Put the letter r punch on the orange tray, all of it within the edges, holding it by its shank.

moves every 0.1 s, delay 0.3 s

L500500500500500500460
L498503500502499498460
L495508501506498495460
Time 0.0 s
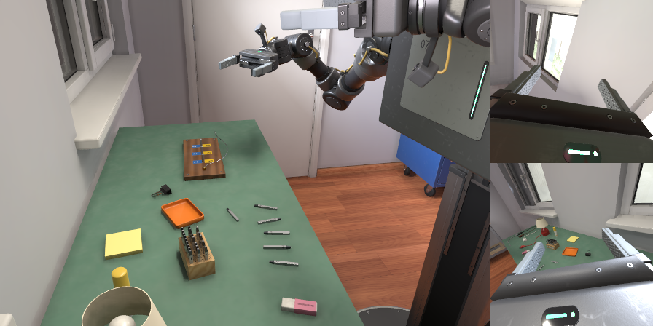C527 R495557508441507420419496559110e585591569 L521510379419510557443509418110e589527284

L489517503512496490500
L483526504518493486500
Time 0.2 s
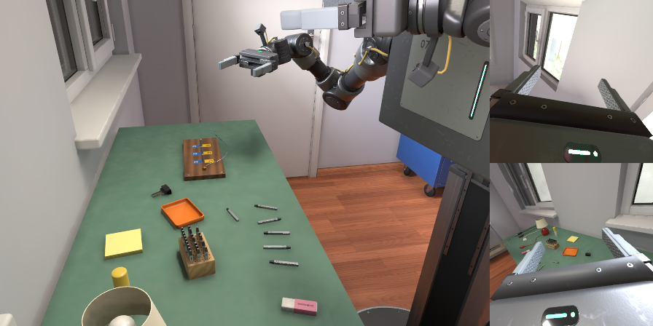C527 R495557508441507420419496559110e585591569 L521510379418510557444510418110e589527284

L477534505524490482500
L475539506528488480500
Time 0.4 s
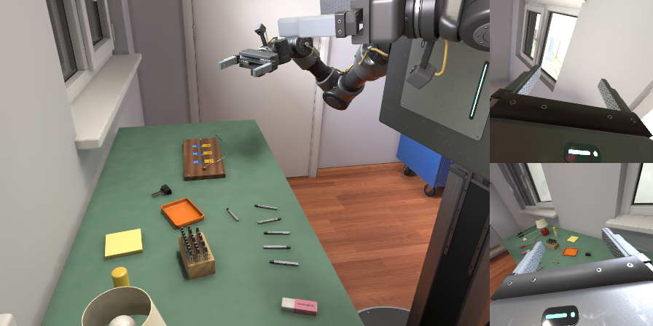C527 R495557508441507420419496559110e585591569 L519513380418511556447520418110e587528285

L474541507530487479460
L475541506530486480460
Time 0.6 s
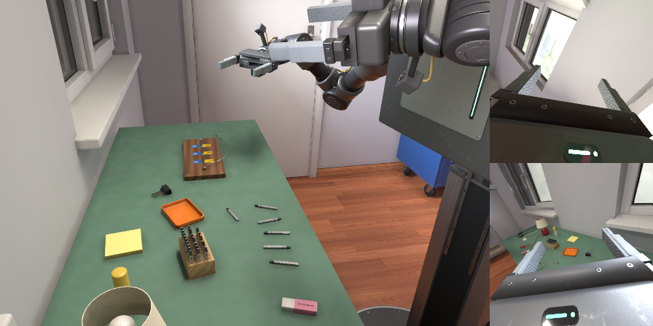C527 R495557508441507420419496559110e585591569 L515520381416513552456539419106e583531287

L475541506531485481460
L475541506532484482460
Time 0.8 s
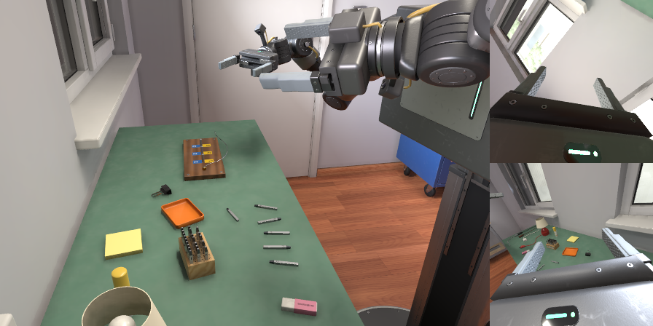C527 R495557508441507420419496559110e585591569 L509528382413515548470561427077e578536290

L476540507532483483460
L477540506532483484500
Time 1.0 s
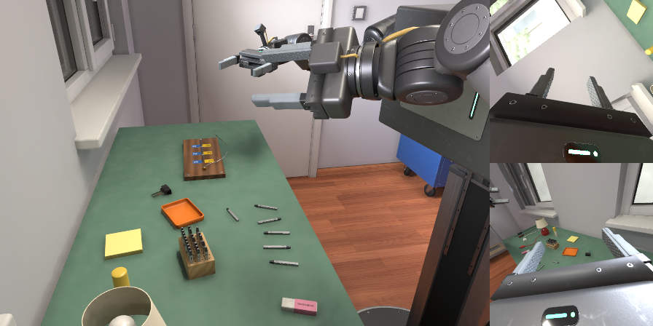C527 R495557508441507420419496559110e585591569 L505535383412517543483575436056e576538291

L478539506532482485500e482523522
L479539506532481486500e482523523
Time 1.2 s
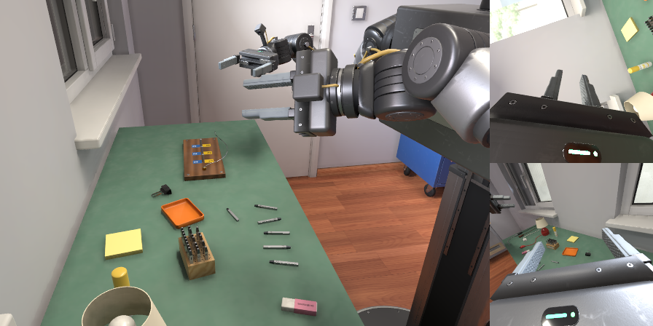C527 R495557508441507420419496559110e585591569 L499545385409520536504591459020e569547298

L480537506532480488500
L480538506533479488500
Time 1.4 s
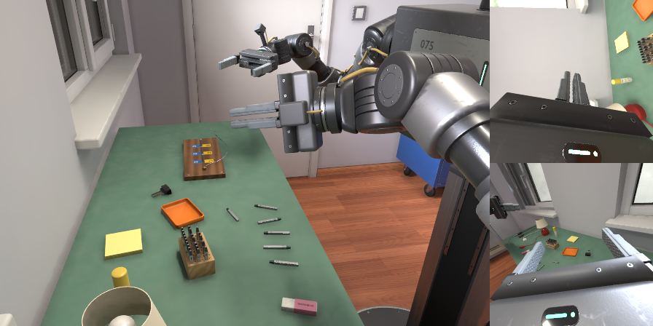C527 R495557508441507420419496559110e585591569 L495551386408522531515596476007e567550300

L481536506533478489500
L482535506532477490500
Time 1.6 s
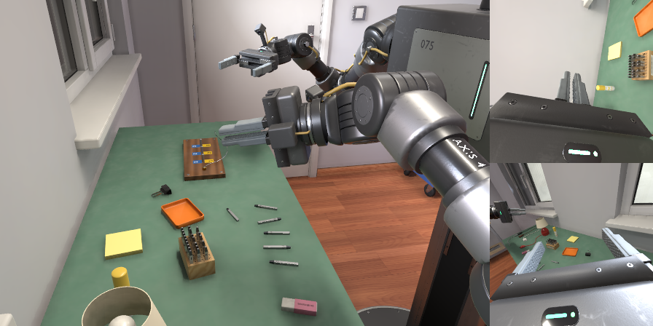C527 R495557508441507420419496559110e585591569 L490561388406526522528596507007e562557307

L483534506532476491500
L484533505532475492500
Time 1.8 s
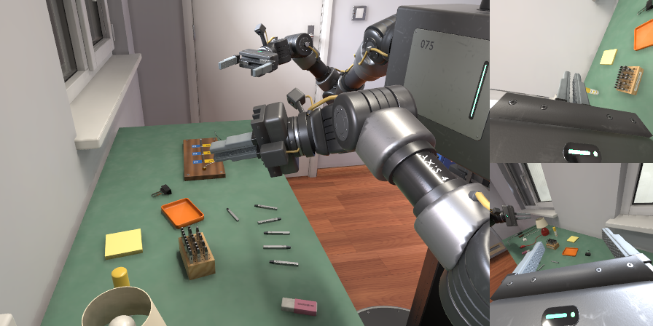C527 R495557508441507420419496559110e585591569 L487567389405528516532591527007e561561310

L485532504532474493500
L486530504531473495500
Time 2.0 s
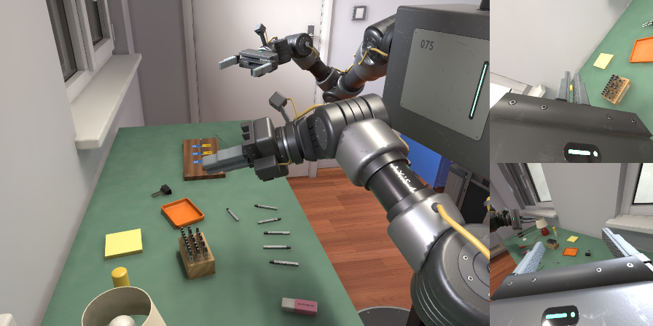C527 R495557508441507420419496559110e585591569 L482575390406534505530576558007e558574323

L487529505530472496500
L488526505529472496500
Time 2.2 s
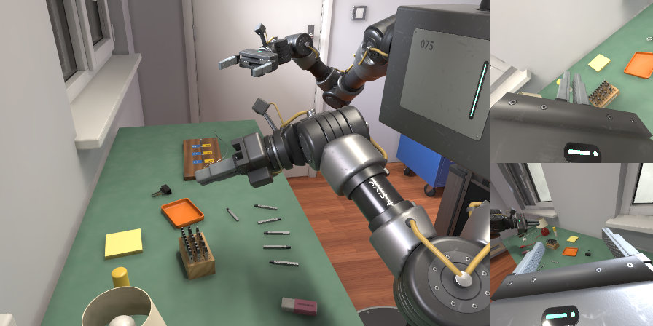C527 R495557508441507420419496559110e585591569 L479582391408539496522559578007e558581330

L489525505528473497500
L491522504525474498500
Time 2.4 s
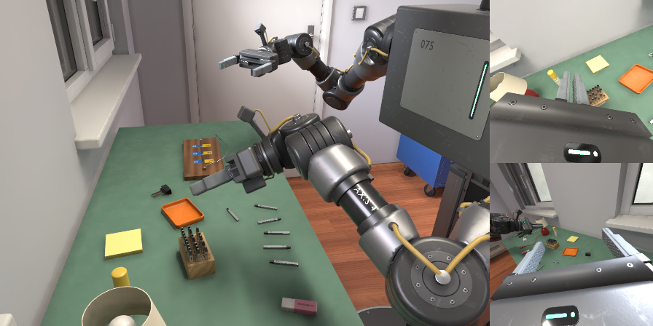C527 R495557508441507420419496559110e585591569 L476588392411543487506540591007e557584335

L493516502520479499500
L496511501514485500500
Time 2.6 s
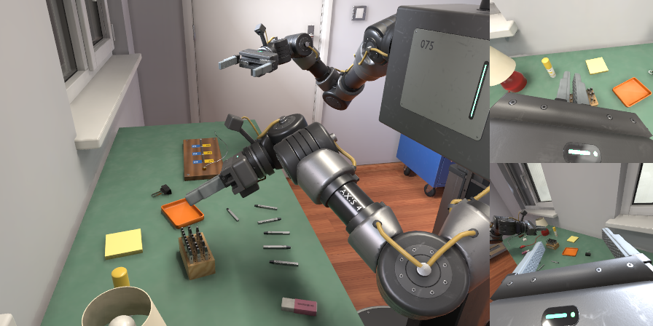C527 R495557508441507420419496559110e585591569 L474592393415548481493525596007e557586339

L498506500507491500500
hold
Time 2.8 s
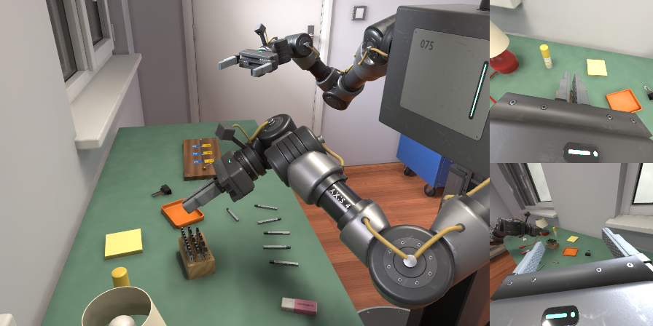C527 R495557508441507420419496559110e585591569 L473597394419553475476509597007e556587344

hold
L500499500500500500500
